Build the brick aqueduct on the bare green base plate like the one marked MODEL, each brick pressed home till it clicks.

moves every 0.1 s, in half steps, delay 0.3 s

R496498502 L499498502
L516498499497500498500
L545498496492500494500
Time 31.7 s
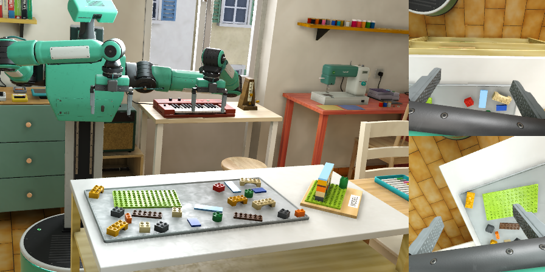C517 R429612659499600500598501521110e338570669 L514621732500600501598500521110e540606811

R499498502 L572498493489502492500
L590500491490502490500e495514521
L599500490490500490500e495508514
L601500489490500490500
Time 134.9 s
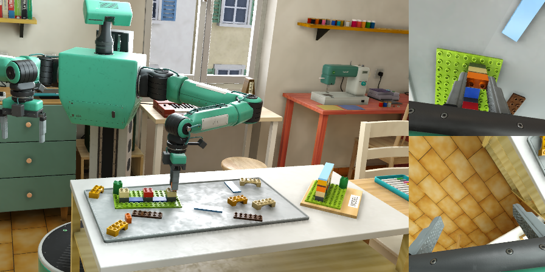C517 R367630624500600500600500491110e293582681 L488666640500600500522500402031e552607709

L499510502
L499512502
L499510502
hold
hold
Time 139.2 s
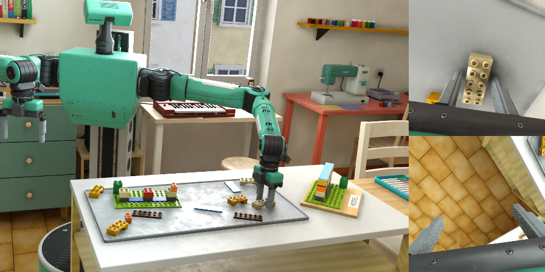C517 R367630624500600500600500491110e293582681 L568678645500600500551500414046e562604737

L499498502500500500460
L499498502498500499461
hold
L499498502500500500500
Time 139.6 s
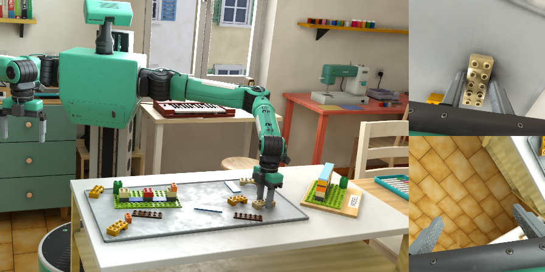C517 R367630624500600500600500491110e293582681 L568678645500600500551500414031e562604737

hold
hold
L499486502
L493470503
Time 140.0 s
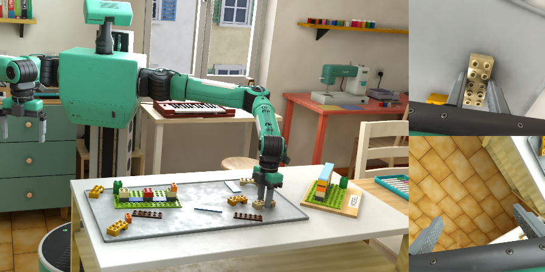C517 R367630624500600500600500491110e293582681 L568678645500600500551500414031e562604737

L473442500500504500500
L446422496500508500500
L420422494500510500500
L404438493500510500500
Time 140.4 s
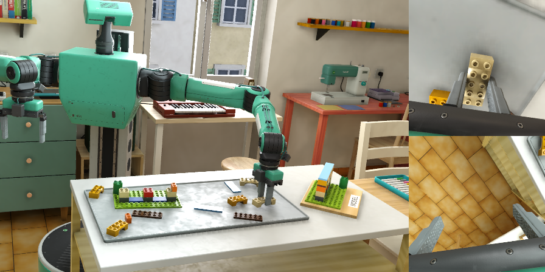C517 R367630624500600500600500491110e293582681 L566673645500600500550500413031e562604738

L395452491500510500500e497496473
L393460492502510501500e495496466
L388464491502510501500e492498460
L388470491500508500500e491502454
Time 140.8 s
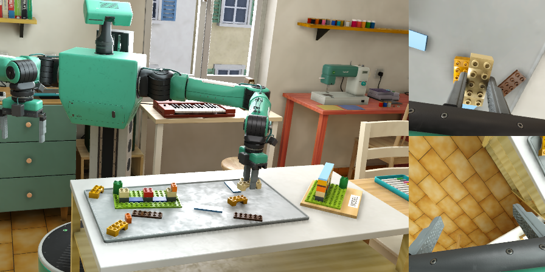C517 R367630624500600500600500491110e293582681 L547659644501600500544499410031e562603736

L387474490500508500500e487502446
L387478490499510502500
L388482491502510501500
L388488491502510501500
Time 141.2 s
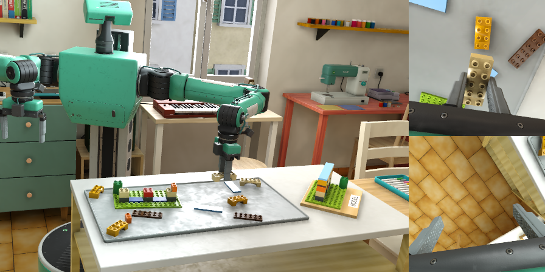C517 R367630624500600500600500491110e293582681 L524653641501600500538500407031e560602728

L385494491500510500500
L384498490499510502500
L387508490499508502500e461502425
L393520492500508500500
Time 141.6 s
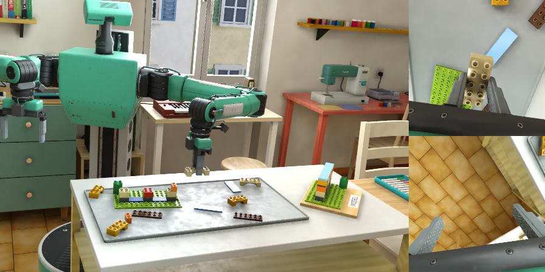C517 R367630624500600500600500491110e293582681 L501651639501600500531500405031e555604715

L413536494500510500500
L439550496500510500500
L470550498
L489538502
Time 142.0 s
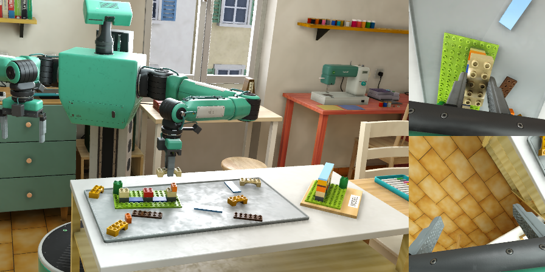C517 R367630624500600500600500491110e293582681 L479655637501600500525500403031e547605701

L498518503499500502500
L500504503
hold
hold
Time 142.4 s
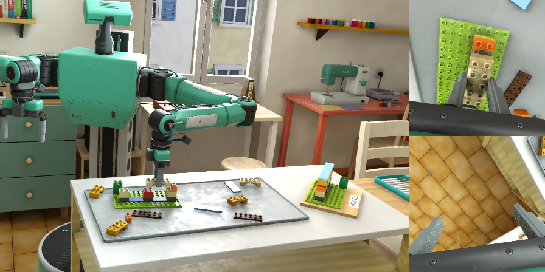C517 R367630624500600500600500491110e293582681 L475664637501600500522500403031e545608699

L506502502
L510508503
L508508503
L500506503
L499504502
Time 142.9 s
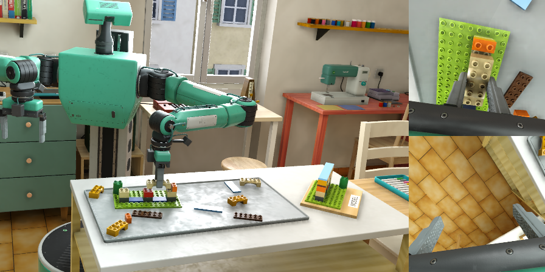C517 R367630624500600500600500491110e293582681 L476665637500600500522500403031e546609700

hold
L499500502
hold
hold
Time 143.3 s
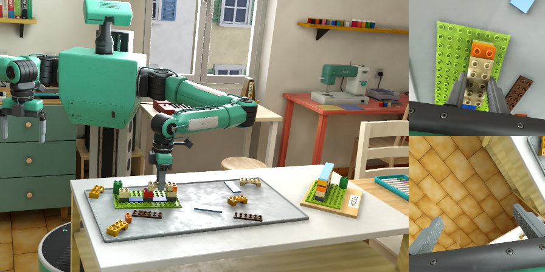C517 R367630624500600500600500491110e293582681 L477666637500600500522500402031e546609700

L499508502
L499516502
L499520502
L499518502
hold
L499518502
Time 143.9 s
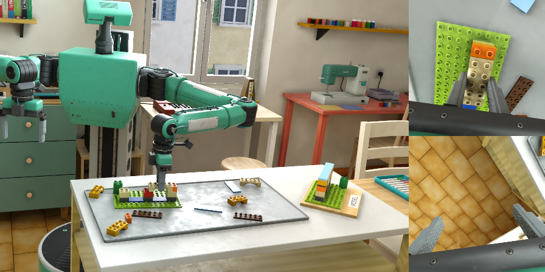C517 R367630624500600500600500491110e293582681 L477667637500600500522500403031e546609700

hold
hold
L499508502
L499500502500500500515
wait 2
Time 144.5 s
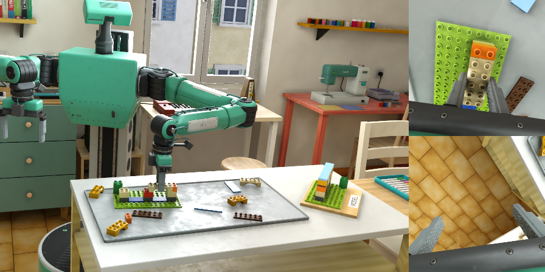C517 R367630624500600500600500491110e294582681 L477667637500600500522500403031e546610700

hold
L498492503
L499474502
L504454505
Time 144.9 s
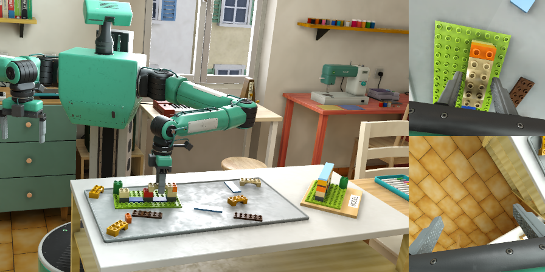C517 R367630624500600500600500491110e293582681 L477668637500600500522500403046e546610700

L530446524500502500500
L560450543500506500500
L583470560500508500500
L591490566500506500500
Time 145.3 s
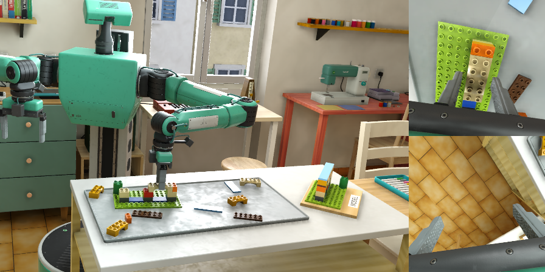C517 R367630624500600500600500491110e293582681 L478662638500600500522500402046e548607702

L594502565501506498500
L592506564501506498500
L591510566500508500500
L592512567500508500500
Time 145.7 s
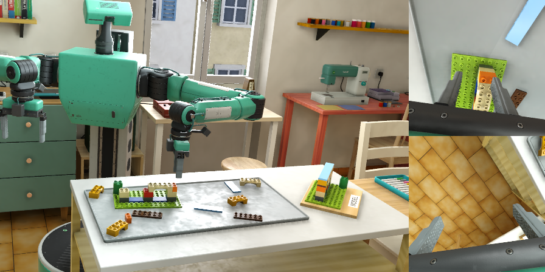C517 R367630624500600500600500491110e293582681 L496657650500600500518500402046e558605723

L592514567501506498500
L594516565501506498500
L592518564500506500500e504486597
L592518564498506499500e499488593
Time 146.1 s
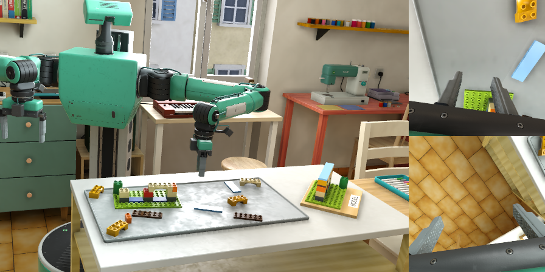C517 R367630624500600500600500491110e293582681 L515660663500600500512500401046e563601746

L589518564500508497500e496490588
L591518566501508498500
L591520566500506500500
L589520564500506500500
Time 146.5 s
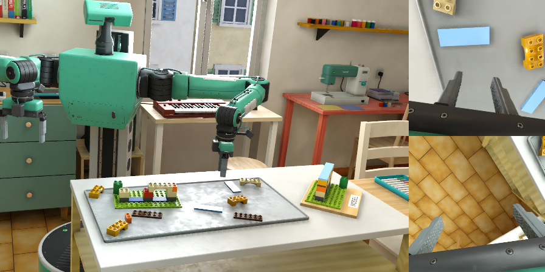C517 R367630624500600500600500491110e293582681 L535664676500600500508500400046e564598766

L576518555501506498500
L558514542501506498500
L532506523
L511500508498502499500
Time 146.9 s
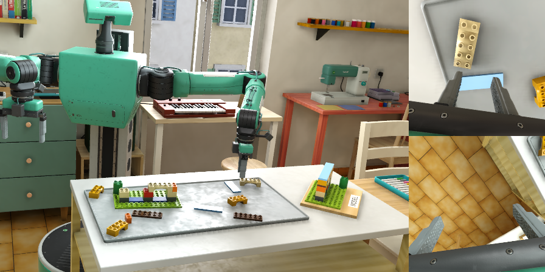C517 R367630624500600500600500491110e293582681 L554668689500600500503500400046e561594781

hold
hold
L496518502
L497538500500498500500
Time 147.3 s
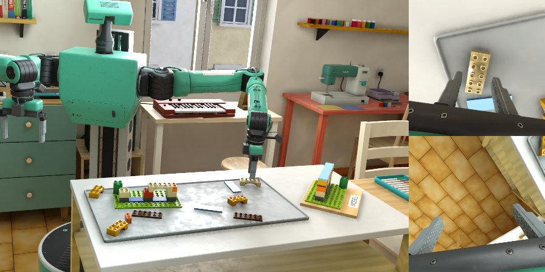C517 R367630624500600500600500491110e293582681 L560670692500600500500500400046e560593784

L497540500
L499528502
L498514503
L499502502
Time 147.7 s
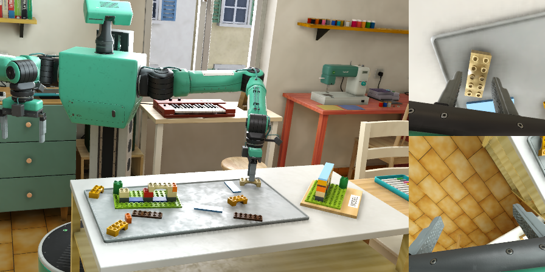C517 R367630624500600500600500491110e293582681 L560675692500600500501500400046e561593782

Le501510498
L499496502500500500460
L499498502500500500460
L499498502500500500461
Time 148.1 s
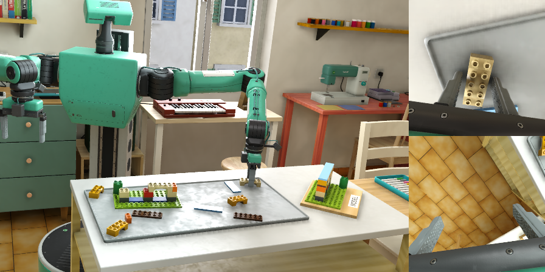C517 R367630624500600500600500491110e293582681 L560678692500600500501500400046e561594781

hold
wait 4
L499486502
L494470501
L472446487500498500500
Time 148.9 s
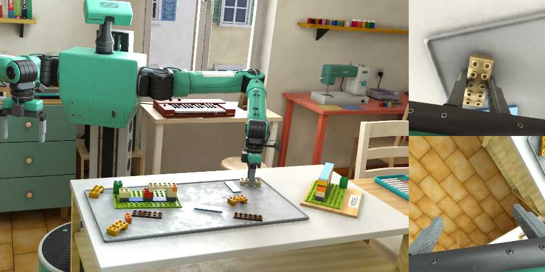C517 R367630624500600500600500491110e293582681 L560678692500600500501500400031e561594781

L447428471500496500500
L424430458500494500500
L412444451500494500500
L405456447500496500500
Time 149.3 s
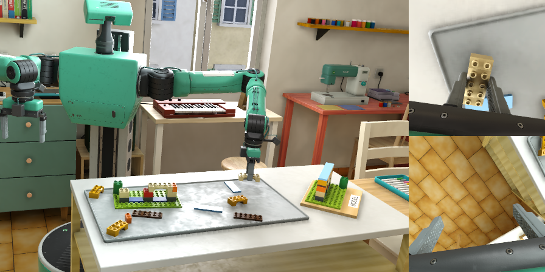C517 R367630624500600500600500491110e293582681 L555669689500600500502500400031e561594781

L402464444500496500500e514522419
L402468444500494500500
L401472446500494500500
L399474445499494502500
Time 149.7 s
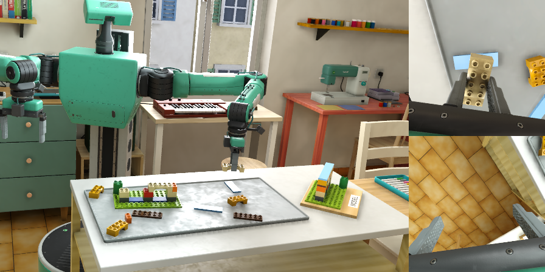C517 R367630624500600500600500491110e293582681 L536659678501600500506500400031e563597767

L399478445500496503500
L401480443499496502500
L401484443500494500500
L399486445500494500500
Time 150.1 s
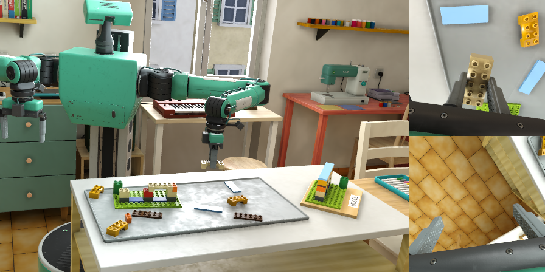C517 R367630624500600500600500491110e293582681 L515654667501600500510500401031e564600746

L398488443500494500500
L399490445e459504386
L399494445499496502500e451502390
L401498443499494502500
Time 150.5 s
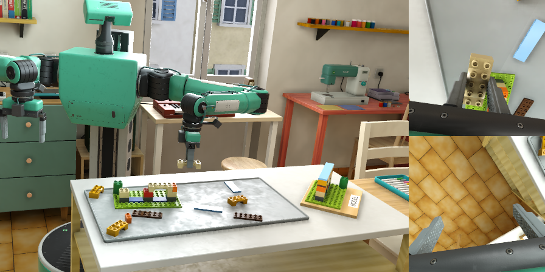C517 R367630624500600500600500491110e293582681 L495651655501600501514500401031e558604722

L399504445500494500500
L399512445500494500500
L404520448
L423536457499496502500
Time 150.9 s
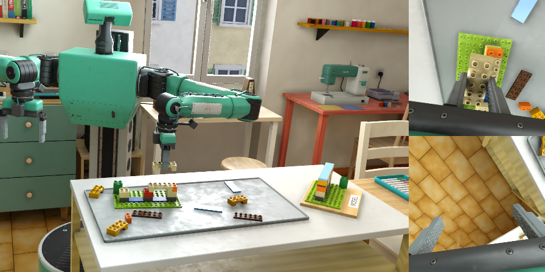C517 R367630624500600500600500491110e293582681 L474651642501600501518501402031e546605700

L443548469497494500500
L471548486
L490536497
L500520503
